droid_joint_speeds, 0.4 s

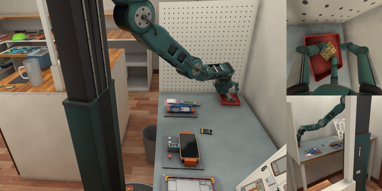R joints -49 42 38 35 -59 49, 475 511 32, 53 39 -75, 81 -49 32, 42, tips 0 -32 152, 23 13 151, -26 15 152. Torso joints 701. Base. Camera 316 -682 629, -27 84 -47, 96 28 -4

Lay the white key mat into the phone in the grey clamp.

[0.00, 0.00, 0.00, 0.00, 0.00, 0.00, 0.63, 0.000, -0.004, -0.001, 0.000, 0.000, 0.000, -0.004, 0.002, 0.000, 0.000, 0.000, 0.000, 0.000]
